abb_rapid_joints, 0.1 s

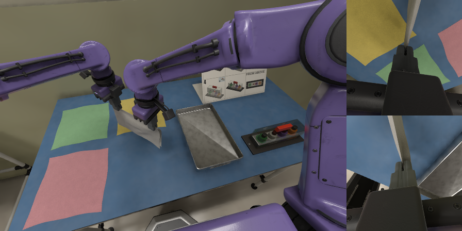R joints 149 1 43 101 -6 -69 25, 434 -4 187, 0 0 -100, 71 -70 0, 2. L joints 123 24 57 81 -28 -94 -61, 560 124 186, 0 -1 -100, -71 70 -1, 2. Torso joints 741. Base. Head -12 50. Camera 124 -14 603, 63 -14 -77, -21 -98 0
T_ROB_R: MoveAbsJ [149.2,1.3,42.6,100.6,-5.9,-69.3,24.8], vmax, fine, tool0;
T_ROB_R: g_MoveTo 2.0;
T_ROB_L: MoveAbsJ [123.4,23.8,56.5,81.2,-28.3,-93.9,-61.5], vmax, fine, tool0;
T_ROB_L: g_MoveTo 1.9;
Set_torso [741.0];
Set_base [0.0,0.0,0.0];
Set_head [-12.1,50.1];

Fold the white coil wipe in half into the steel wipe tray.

T_ROB_R: MoveAbsJ [149.4,1.6,42.6,101.0,-5.9,-69.1,24.8], vmax, fine, tool0;
T_ROB_R: g_MoveTo 2.4;
T_ROB_L: MoveAbsJ [123.4,23.5,56.6,81.1,-28.2,-94.0,-61.3], vmax, fine, tool0;
Set_base [4.8,-0.1,-4.2];
